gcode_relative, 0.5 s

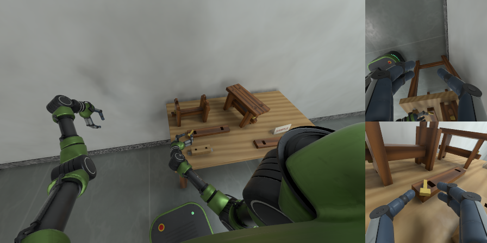R 543 -221 824, 55 -78 -29, -75 -62 24, 43, tips 0 -31 145, 12 29 147, -12 30 146. L 766 290 939, -4 -15 -99, 88 -47 4, 44, tips 0 31 146, 12 -29 147, -12 -31 147. Base. Camera 106 -26 1578, 59 -22 -78, -35 -94 0

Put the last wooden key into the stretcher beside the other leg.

T1 G91 G1 X10.6 Y-13.5 Z-14.5 A-0.2 B-0.4 C-0.5 S36.4
T1 M100 (thumb) 0.0 -1.2 1.4
T1 M100 (index) 0.0 1.6 1.3
T1 M100 (middle) 0.0 0.4 1.3
T2 G91 G1 X0.0 Y0.0 Z0.0 A0.0 B0.0 C0.0 S43.9
